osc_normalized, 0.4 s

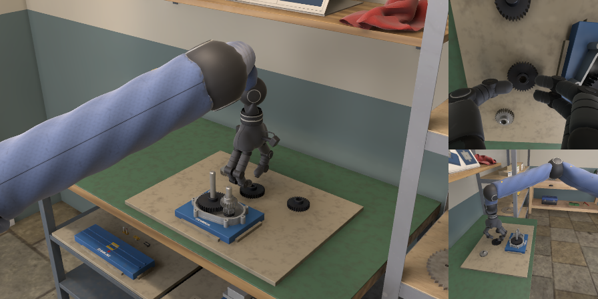R 904 -493 903, 0 0 -100, -95 30 0, 38, tips 0 -31 159, 15 30 160, -15 30 160. Base. Camera -302 -960 1659, 81 37 -45, 41 -91 -1

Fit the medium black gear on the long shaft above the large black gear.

[0.007, -0.022, -0.096, 0.000, 0.000, 0.000, 0.88, 0.000, 0.047, 0.000, 0.000, -0.045, 0.001, 0.000, -0.045, 0.001, 0.000, 0.000, 0.000]
